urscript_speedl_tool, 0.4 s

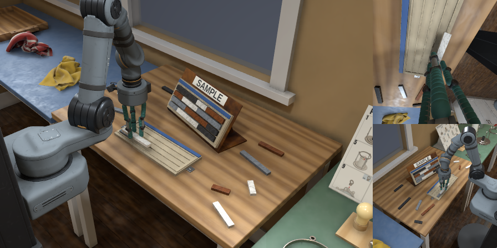R -174 818 1135, -1 100 0, 28 0 -96, 29. Base. Camera 875, 1 57 82, 100 -1 0

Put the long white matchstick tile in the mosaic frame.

speedl(in_tool([0.051, 0.058, 0.022, 0.00, 0.00, 0.00]), a=5)
rq_move(217)
set_base([0.000, 0.000, 0.000])
